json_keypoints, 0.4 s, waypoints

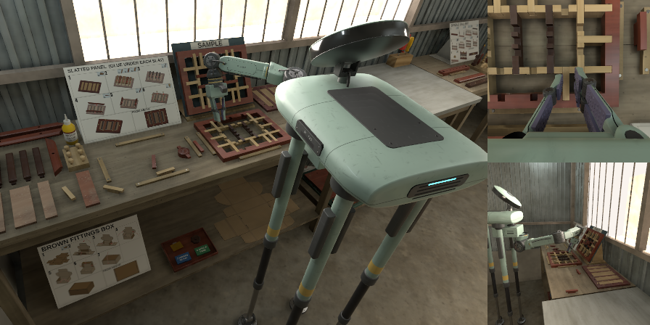R 671 173 61, -41 -7 -91, -17 99 0, 20. Base. Camera -547 612 861, 70 -34 -63, -35 -93 11
{"arm": {"points": [720.2, 181.7, 170.4, 674.0, 153.6, 61.4, 667.2, 192.9, 61.5]}, "base": [0.0, 0.0, 0.000]}

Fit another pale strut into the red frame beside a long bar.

{"arm": {"points": [645.3, 244.1, 192.5, 590.7, 235.9, 83.7, 601.9, 278.2, 83.7]}, "base": [-0.1, 0.0, 0.000]}
